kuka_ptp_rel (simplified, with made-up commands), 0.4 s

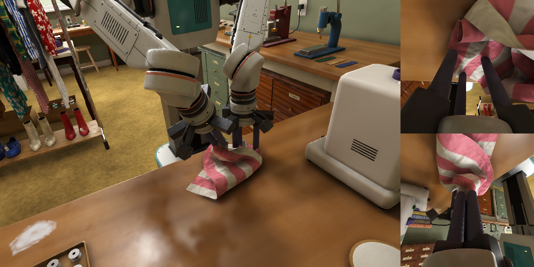R joints 103 29 45 55 1 -90 42, 714 -223 862, -22 46 -86, -23 -88 -41, 8. L joints 103 -18 34 52 -18 -67 80, 676 -122 773, 1 0 -100, 27 -96 0, 53. Torso joints 697. Camera 1148 -458 1202, -78 33 -54, 45 89 -10

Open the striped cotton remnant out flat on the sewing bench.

R: GRIP(4.5)
L: PTP_REL {A1 -0.36, A2 -0.21, A3 0.04, A4 -0.68, A5 0.09, A6 -0.02, A7 -0.25}
L: GRIP(38.0)
